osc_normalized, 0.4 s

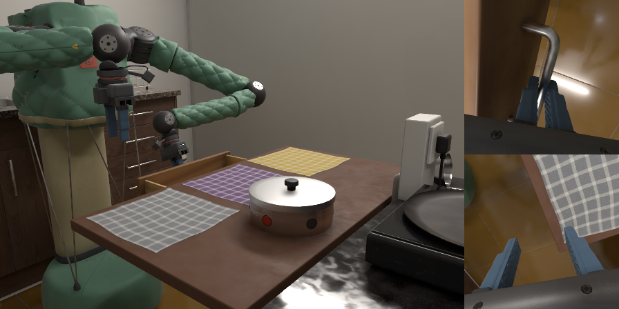R 720 -300 954, 0 0 -100, 99 -15 0, 55. L 480 97 695, 39 -1 -92, -92 0 -39, 10. Base. Camera 1535 -809 1146, -64 72 -26, 75 66 -2

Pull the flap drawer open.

[0.000, 0.000, 0.000, 0.000, 0.000, 0.000, 0.01, -0.065, 0.000, 0.000, -0.004, 0.017, 0.010, 1.00, 0.000, 0.000, 0.000]
